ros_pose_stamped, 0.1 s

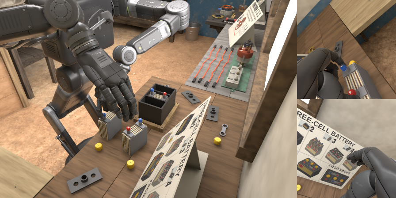R 472 -291 340, 0 0 -100, 100 0 0, 96, tips 15 -12 123, 21 106 124, 4 106 125, -13 107 122, -28 104 102. L 289 -151 125, 1 0 -100, -9 100 0, 46, tips 15 -6 125, 13 -87 125, 6 -45 63, -10 -42 56, -22 -42 51. Base. Camera 780 -587 671, -46 65 -61, 81 58 2
right_pose: {position: {x: 0.4724, y: -0.2906, z: 0.3397}, orientation: {x: -0.707, y: -0.707, z: 0.001, w: 0.002}}
right_gripper: {position: 0.0960}
right_thumb: {thumb_x: 0.0149, thumb_y: -0.0120, thumb_z: 0.1231}
right_index: {index_x: 0.0211, index_y: 0.1056, index_z: 0.1242}
right_middle: {middle_x: 0.0039, middle_y: 0.1063, middle_z: 0.1253}
right_ring: {ring_x: -0.0126, ring_y: 0.1067, ring_z: 0.1216}
right_little: {little_x: -0.0282, little_y: 0.1044, little_z: 0.1022}
left_pose: {position: {x: 0.2894, y: -0.1507, z: 0.1253}, orientation: {x: -0.047, y: 0.999, z: 0.002, w: 0.003}}
left_gripper: {position: 0.0456}
left_thumb: {thumb_x: 0.0153, thumb_y: -0.0055, thumb_z: 0.1247}
left_index: {index_x: 0.0135, index_y: -0.0874, index_z: 0.1252}
left_middle: {middle_x: 0.0061, middle_y: -0.0448, middle_z: 0.0630}
left_ring: {ring_x: -0.0102, ring_y: -0.0421, ring_z: 0.0564}
left_little: {little_x: -0.0219, little_y: -0.0415, little_z: 0.0510}
base: {forward: 0.0000, left: 0.0000, turn_left: 0.000}

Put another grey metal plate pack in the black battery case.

right_pose: {position: {x: 0.4718, y: -0.2904, z: 0.3400}, orientation: {x: -0.707, y: -0.707, z: 0.001, w: 0.002}}
left_pose: {position: {x: 0.2917, y: -0.1462, z: 0.1499}, orientation: {x: -0.084, y: 0.996, z: -0.002, w: 0.003}}
left_gripper: {position: 0.0303}
left_thumb: {thumb_x: 0.0181, thumb_y: -0.0454, thumb_z: 0.1175}
left_index: {index_x: 0.0186, index_y: -0.0483, index_z: 0.1178}
left_middle: {middle_x: 0.0061, middle_y: -0.0447, middle_z: 0.0630}
left_ring: {ring_x: -0.0105, ring_y: -0.0419, ring_z: 0.0567}
left_little: {little_x: -0.0215, little_y: -0.0414, little_z: 0.0510}
base: {forward: 0.0002, left: 0.0000, turn_left: 0.000}
